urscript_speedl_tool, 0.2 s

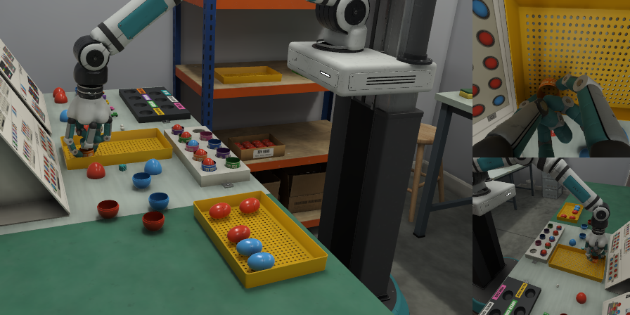R -351 494 1168, -11 99 5, 87 12 -48, 20, tips 0 29 98, 23 -6 147, 5 -12 114, -6 -11 115, -23 -7 147. Camera 527, 2 39 92, 100 -5 0

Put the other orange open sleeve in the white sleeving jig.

speedl(in_tool([0.021, 0.000, -0.108, 0.00, 0.02, 0.13]), a=5)
rq_move(219)
set_thumb([0.000, 0.000, 0.000])
set_index([0.000, 0.000, 0.000])
set_middle([0.000, 0.000, 0.000])
set_ring([0.000, 0.000, 0.000])
set_little([0.000, 0.000, 0.000])
